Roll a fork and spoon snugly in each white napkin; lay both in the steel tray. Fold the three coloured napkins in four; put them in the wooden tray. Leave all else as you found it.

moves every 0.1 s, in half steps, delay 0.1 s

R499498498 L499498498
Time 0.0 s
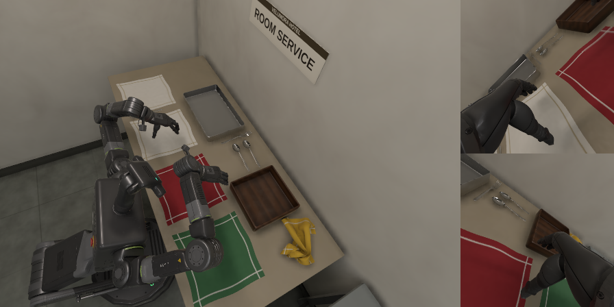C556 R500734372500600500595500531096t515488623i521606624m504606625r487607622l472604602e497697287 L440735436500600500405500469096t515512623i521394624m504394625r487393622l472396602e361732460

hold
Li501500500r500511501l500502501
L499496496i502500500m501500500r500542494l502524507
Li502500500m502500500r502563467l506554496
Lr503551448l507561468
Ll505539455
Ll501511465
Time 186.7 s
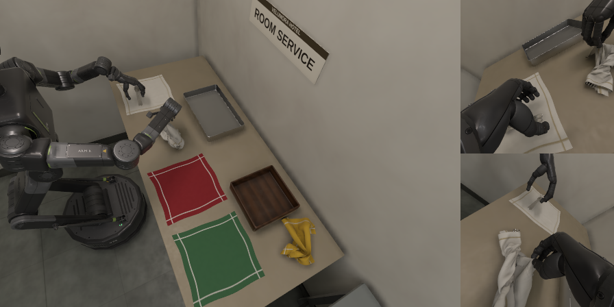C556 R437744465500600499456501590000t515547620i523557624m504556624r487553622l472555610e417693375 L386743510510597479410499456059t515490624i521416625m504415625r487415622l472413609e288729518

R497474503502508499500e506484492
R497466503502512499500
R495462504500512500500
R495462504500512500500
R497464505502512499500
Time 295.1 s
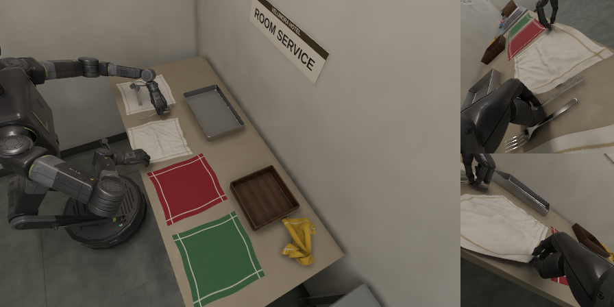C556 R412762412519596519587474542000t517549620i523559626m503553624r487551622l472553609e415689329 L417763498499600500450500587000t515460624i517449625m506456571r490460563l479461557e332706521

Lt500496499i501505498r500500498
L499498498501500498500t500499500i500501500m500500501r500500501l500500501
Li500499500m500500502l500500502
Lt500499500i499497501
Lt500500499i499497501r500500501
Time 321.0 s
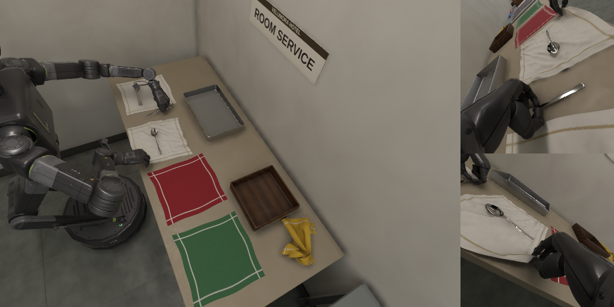C556 R412762412519596519587474542000t517549620i523559626m503553624r487551622l472553609e415689329 L419767508501600500440501580000t518464606i520448607m506456564r490458557l479458552e332708520

L498480501
L498478501
L498478499
L499480498
hold
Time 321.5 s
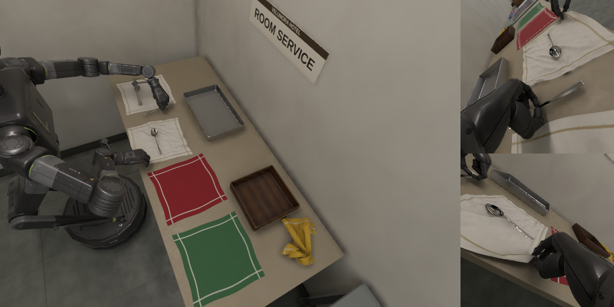C556 R412762412519596519587474542000t517549620i523559626m503553624r487551622l472553609e415689329 L419763508501600500440501580000t518464606i520448607m506456564r490458557l479458552e331706522

L498494501
hold
hold
L500498492
L502496483500498500500
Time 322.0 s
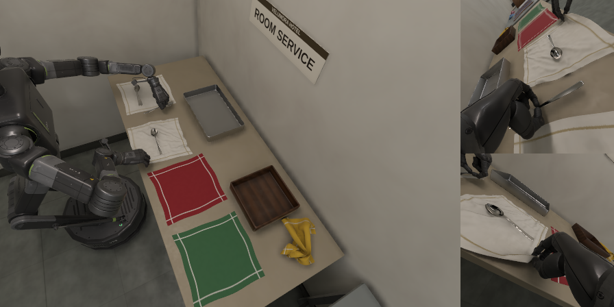C556 R412762412519596519587474542000t517549620i523559626m503553624r487551622l472553609e415689329 L419762508501600500440501580000t518464606i520448607m506456564r490458557l479458552e331705522

L503496474500492500500
L504496468500484500500
L504498462502476499500
L505496457502468499500
L505494457500464500500
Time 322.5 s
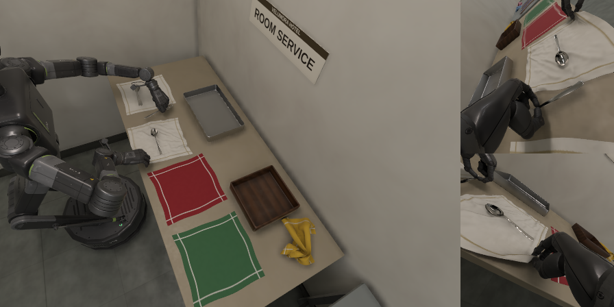C556 R412762412519596519587474542000t517549620i523559626m503553624r487551622l472553609e414689329 L421761500500600501430500571000t518464606i520448607m506456564r490458557l479458552e329707523

L504494455498464501500
L502498456500464500500
L504498453500464500500
L502496456499466498500e503502497
L502494454499464498500
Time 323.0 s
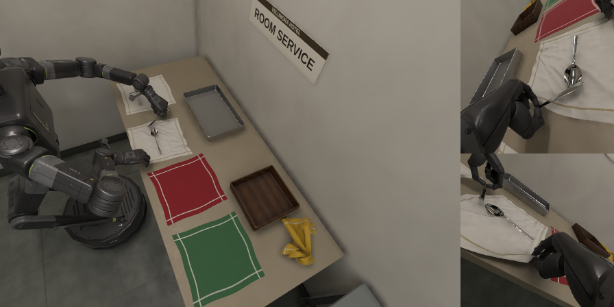C556 R412762412519596519587474542000t517549620i523559626m503553624r487551622l472553609e414689329 L422761488500600500411500545000t518464606i520448607m506456564r490458557l479458552e327708523

L502496454500464500500
L500498454498464501500
L500496454500464500500
L500496456500464500500
L500496454500464500500
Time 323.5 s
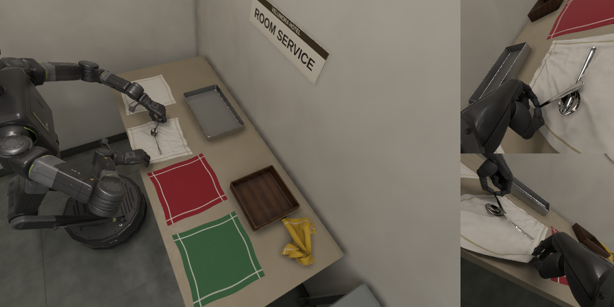C556 R412762412519596519587475542000t517549620i523559626m503553624r487551622l472553609e414689329 L423761477500600500401500514000t518464606i520448607m506456564r490458557l479458552e329712520

L498498455500464500500
L496498455500464500500
L496498455500464500500
L496498455500466500500e529516461
L496496455500466500500
